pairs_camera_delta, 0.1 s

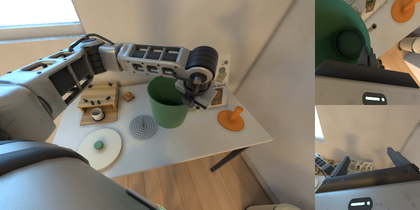R 315 -187 26, -17 -69 70, 88 -42 -20, 110. L 125 -4 451, 15 39 91, 76 54 -35, 4. Base. Head 26 49. Camera 580, 0 -66 -75

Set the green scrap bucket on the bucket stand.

R: position x=+0 y=+0 z=+0 rotation rx=+0.0 ry=+0.1 rz=+0.1 | L: position x=-48 y=-23 z=-11 rotation rx=+0.5 ry=+4.9 rz=+6.3 grip=-4 | base forward=+0 left=+0 turn_left=+0.0 | head pan=-0.1 tilt=+0.0
